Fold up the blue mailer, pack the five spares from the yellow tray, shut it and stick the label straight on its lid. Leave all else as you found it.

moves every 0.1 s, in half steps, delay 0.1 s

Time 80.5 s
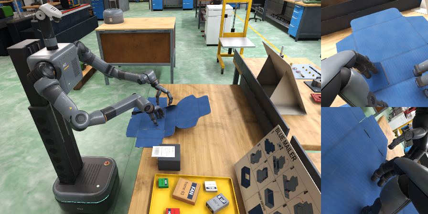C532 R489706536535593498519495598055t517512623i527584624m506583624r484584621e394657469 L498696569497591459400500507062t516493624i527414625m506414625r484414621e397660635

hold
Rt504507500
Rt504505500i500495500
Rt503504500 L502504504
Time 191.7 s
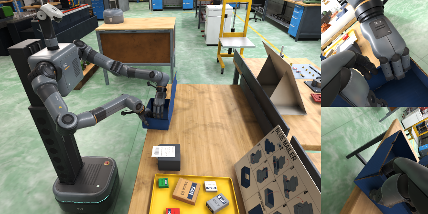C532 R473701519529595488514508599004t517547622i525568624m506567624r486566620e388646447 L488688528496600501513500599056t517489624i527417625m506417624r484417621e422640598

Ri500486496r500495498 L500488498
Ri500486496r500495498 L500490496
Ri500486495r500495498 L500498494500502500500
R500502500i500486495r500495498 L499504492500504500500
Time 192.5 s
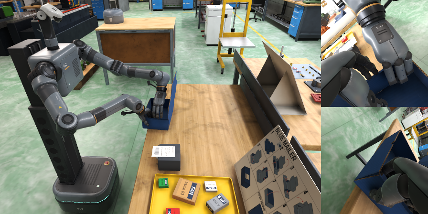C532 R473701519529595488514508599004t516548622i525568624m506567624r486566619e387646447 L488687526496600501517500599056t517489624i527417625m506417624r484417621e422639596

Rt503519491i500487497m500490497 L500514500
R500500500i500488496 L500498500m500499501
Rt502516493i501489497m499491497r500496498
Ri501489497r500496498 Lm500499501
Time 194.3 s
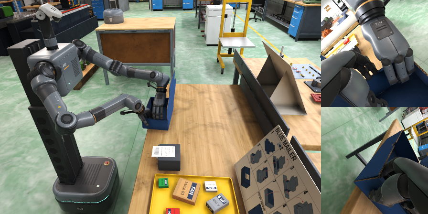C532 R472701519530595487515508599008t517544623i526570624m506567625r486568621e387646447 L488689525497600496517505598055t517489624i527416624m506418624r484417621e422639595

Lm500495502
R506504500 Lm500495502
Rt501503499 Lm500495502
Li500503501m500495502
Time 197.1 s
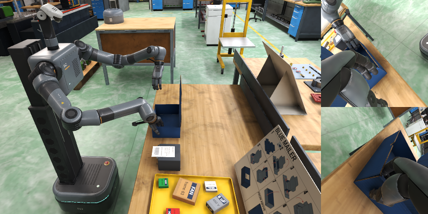C532 R491701495530595491503508600004t516547622i525567624m506567624r486566620e395640450 L488666586506598518519481596056t517489624i527417625m506417625r484417621e416639634

L501496512
hold
Rr500496499
R500500498t506527486i499484495
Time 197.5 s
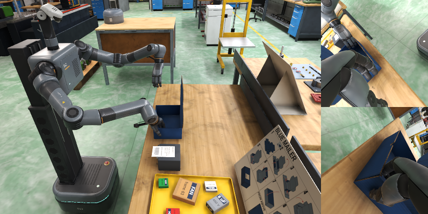C532 R492701494531595492502508600004t516547622i525567624m506567624r486566620e396640450 L488665589506598519519480596056t517489624i527417625m506417625r484417621e416638634

Rt507529484i499483494
Rt504520491i499489497m500492498r500497499 L498498506500498500500t500497500i500504500m500504500r500504500
Rt501505498i500497499m500498499r500499500 L491492521498494500500t500491500i499509500m500510500r501510500
R498496500t500499500i500501500m500501500r500501500 L481484545498486500500t500498500i500501500m500501500r501506500e477496545
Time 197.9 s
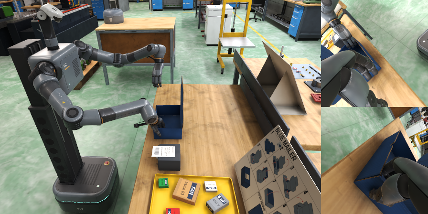C532 R492701493531595492502508600004t516547623i525568624m506567625r486566620e396639450 L488665589506598519518480596052t517488624i527419625m506419625r484419621e415639636

R494478502t500499500i500501500m500502500r500502500 L471474568496478502500t501488498i500506499m500503499r501506500e463484572
R490454501t500499500i500502500m500502500r500503500 L462466584494474504500t500499500i500504500m500504500r500502500e453484577
R484434501t500498500i500502500m500502500r500503500 L458464591494472506500t500497500r500503500
R480422499t500489500i501507500m500506500r499507500 L456464595494470506500i500501500m500501500
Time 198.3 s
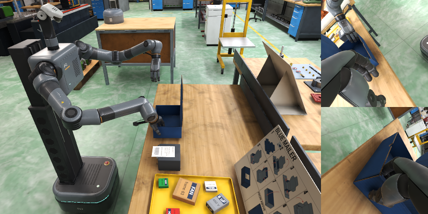C532 R491695493531595492502508600009t516544623i526570624m506570625r485569620e394637446 L481659604501599516502484599038t517480623i526426625m506425625r485426621e405636651

R480418493t500477500i501512500m500511500r499512500 L457464597494468506500t501483497i499508499m500504499e437478568
R479418483500504502500t500474501i502516501m500515500r499515501 L459462598494468506500t500498500i500501500m500501500e433466568
R474426470500516504500t500475501i502517501m500517500r498517501 L458462595496470504500m500501500
R469434460499526508500t500478500i501516500m500518500r499516500 L458464595496470504500
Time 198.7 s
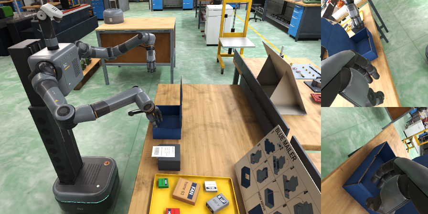C532 R486677491530595491504509600046t516521624i527585625m506583625r484583621e390630439 L472651625495599511479488597028t517474623i526430624m506428625r485427621e391631665

R465442456499532510500t500481500i501516499m500517500r499514499 L458464595494470506500i500499500
R467446456499536510500i501509499m500509499r499510499 L458462593494470506500
R467448458499536510500i500502500m500502500r500504500 L460466592496472506500
R467446458501536510500i500497500m500497500r500499500e466460472 L464470584496474506500
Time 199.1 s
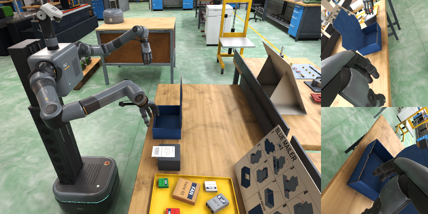C532 R479665481521597484528510596085t516499624i529602625m506601625r483600621e382623432 L463643645490599505459491591034t517478624i526428625m506428625r485427621e379628671

R467448458501536510500i500496500m500496500r500497500e464456474 L472476564496480504500e461474519
R469448456499536510500i500496500m500496500r500496500 L481482541498486502500e467468518
R469448456499536510500i500497500m500497500r500497500 L491490519e481476511
R469448456499536510500i500497500
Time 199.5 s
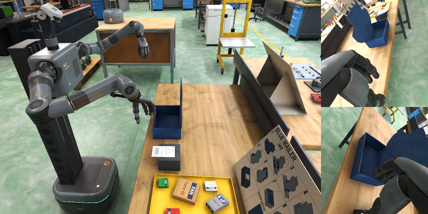C532 R471654472509598480551513585082t516499624i528597625m506596625r483597621e374614427 L457639657487599501447492584034t517478624i526428625m506428625r485427621e372623675

R469450458499536510500r500499500
R470456462499532510500
R476464470499524508500
R485474479500516506500
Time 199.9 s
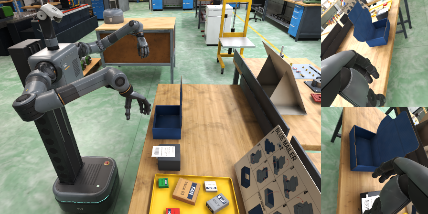C532 R464644463497598479570517570080t516498624i528595625m506595625r483596621e367606425 L457639657487599501447492584034t517478624i526428625m506428625r485427621e372623675

R493488489500508504500
hold
R500500500500500500500
hold
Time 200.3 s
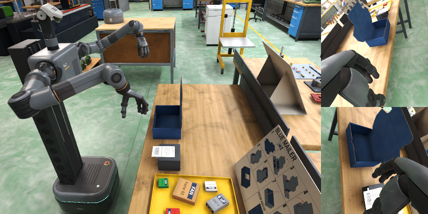C532 R462641461493598479573519566080t516498624i528595625m506595625r483596621e367605424 L457639657487599501447492584034t517478624i526428625m506428625r485427621e372623675

R500500502
hold
L498500500
hold
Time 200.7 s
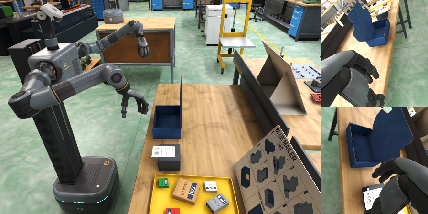C532 R463641461494598479573519566080t516498624i528595625m506595625r483596621e367605424 L457639657487599501447492584034t517478624i526428625m506428625r485427621e372623675

hold
hold
B497500495
B492500485
B484500470
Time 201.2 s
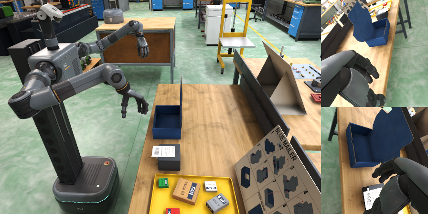C532 R462641461493598479573519565080t516498624i528595625m506595625r483596621e364605424 L457639657487599501447492585034t517478624i526428625m506428625r485427621e372623674

R494498496 L496496498 B476501456
B469502443
R490496495 L494496496 B465502435
L498498498 B461503430
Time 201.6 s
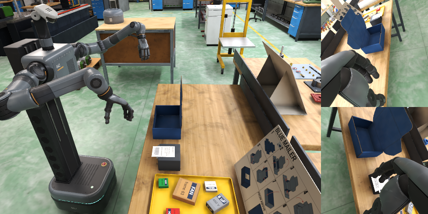C532 R437641445490598480582519554080t516499624i528595625m506595625r483596621e331605422 L460639640487599503460492591034t517478624i526428625m506428625r485427621e379623668

B459503427
R500500502500502500500 L500500502 B458503424
B458503426
B460503429
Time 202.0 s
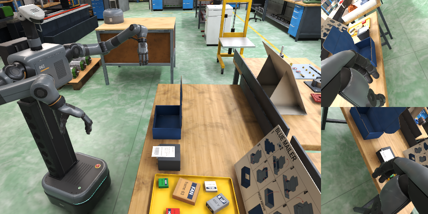C532 R393641427486598483592519535080t516499624i528595625m506595625r483596621e284605429 L459639612488599506481492598034t517478624i526428625m506428625r485427621e386623658

B464503436
B469502446
L504504502 B475501459
R508500503 B482501471
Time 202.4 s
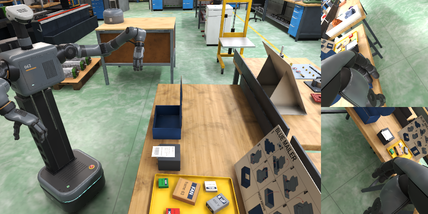C532 R353641421484598486597518517080t516499624i528595625m506595625r483596621e251605441 L452638590490599508499492600034t517478624i526428625m506428625r485427621e390623650

L504502502 B490501482
L504502500 B497501491
R506502498500498500500 L504502500 B505500489
B514500477
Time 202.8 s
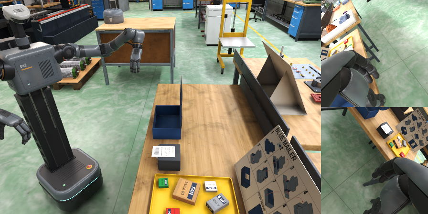C532 R344641421483598487598518512080t516499624i528595625m506595625r483596621e245605444 L450638586490599508504492600034t517478624i526428625m506428625r485427621e391623647

R502502496 B522500460
L503502492 B529499446
R499504492 L501500490 B535498435
R496504494 B540498427
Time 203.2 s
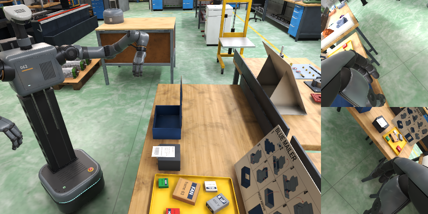C532 R336641409482598488598518502080t516499624i528595625m506595625r483596621e237605443 L459639561491599509515492599034t517478624i526428625m506428625r485427621e409623625

B543497423
R498500500500502500500 L500500498 B544497421
B545496420
B543496424
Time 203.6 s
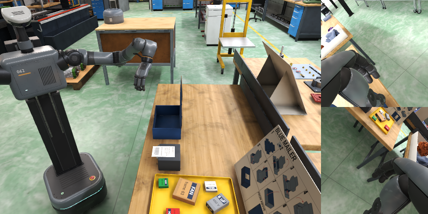C532 R312641389480598493596518480080t516499624i528595625m506595625r483596621e223604445 L467639510493599511536492593034t517478624i526428625m506428625r485427621e432623583

B541497428
R498500500 B536497438
B531498449
B524498460
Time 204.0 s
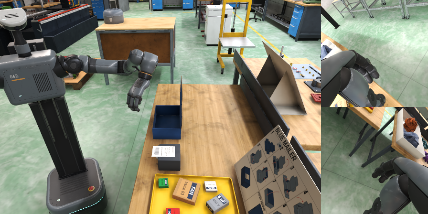C532 R287642376479598497590519460080t516499624i528595625m506595625r483596621e212604449 L463639463496599513554492584034t517478624i526428625m506428625r485427621e444623544

R502496504 L499498508 B517499474
R502496504500498500500 B509499487
R504498504 L501498508 B503499500
B503499509
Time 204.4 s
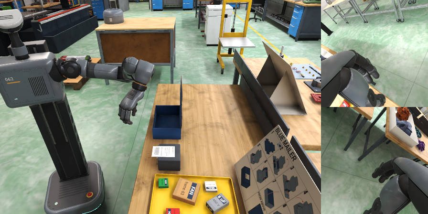C532 R278641372479598499587518455080t516499624i528595625m506595625r483596621e210605449 L460639447497599513560492580034t517478624i526428625m506428625r485427621e446623533

B506499518
B510499527
L502504496 B514500536
R504502496 B517500544
